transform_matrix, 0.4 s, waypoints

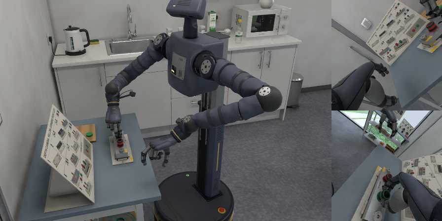R 457 -30 81, 0 1 -100, 38 92 1, 21, tips 13 27 124, 24 63 125, 6 64 125, -11 43 56, -22 42 51. L 439 329 123, 34 10 -94, -89 36 -29, 66, tips 15 -6 125, 24 -87 125, 7 -87 125, -10 -40 66, -21 -39 59. Base. Camera 873 1213 897, -43 -77 -48, -87 50 -2
right matrix: -0.924 0.383 0.001 0.457 0.383 0.924 0.007 -0.030 0.001 0.007 -1.000 0.081; gripper: 0.021; thumb: 0.013 0.027 0.124; index: 0.024 0.063 0.125; middle: 0.006 0.064 0.125; ring: -0.011 0.043 0.056; little: -0.022 0.042 0.051
left matrix: -0.306 -0.889 0.340 0.439 -0.929 0.357 0.096 0.329 -0.207 -0.287 -0.935 0.123; gripper: 0.066; thumb: 0.015 -0.006 0.125; index: 0.024 -0.087 0.125; middle: 0.007 -0.087 0.125; ring: -0.010 -0.040 0.066; little: -0.021 -0.039 0.059
base: 0.000 0.000 0.000

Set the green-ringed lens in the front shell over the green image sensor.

right matrix: -0.779 0.627 0.001 0.458 0.627 0.779 -0.004 -0.030 -0.003 -0.002 -1.000 0.080; gripper: 0.006; thumb: 0.017 0.047 0.118; index: 0.022 0.055 0.122; middle: 0.006 0.054 0.121; ring: -0.011 0.043 0.055; little: -0.021 0.041 0.052
left matrix: -0.306 -0.889 0.340 0.439 -0.929 0.357 0.095 0.329 -0.206 -0.287 -0.936 0.122; index: 0.024 -0.086 0.125
